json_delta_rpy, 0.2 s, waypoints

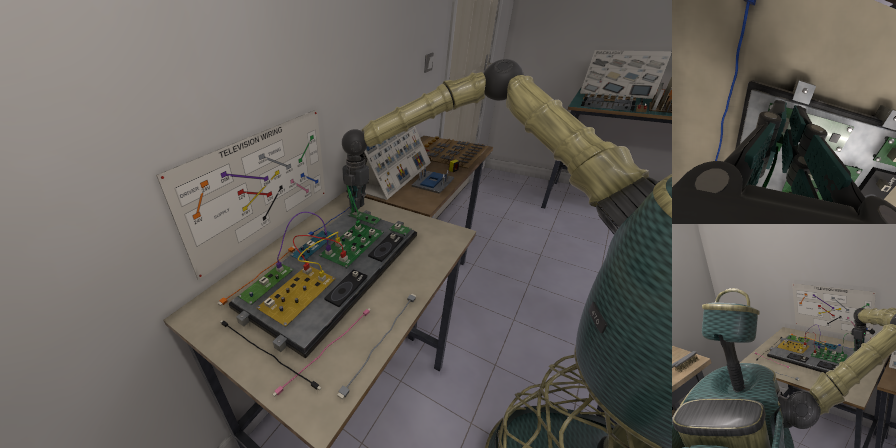R 765 -527 78, 0 1 -100, -90 43 1, 8. Base. Camera 584 549 718, 20 -81 -55, -98 -20 -7

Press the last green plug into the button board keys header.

{"arm": {"position": {"x": -1.3, "y": -2.7, "z": -2.5}, "rotation": {"roll": -0.5, "pitch": 0.4, "yaw": 0.0}, "grip": 0.05}}
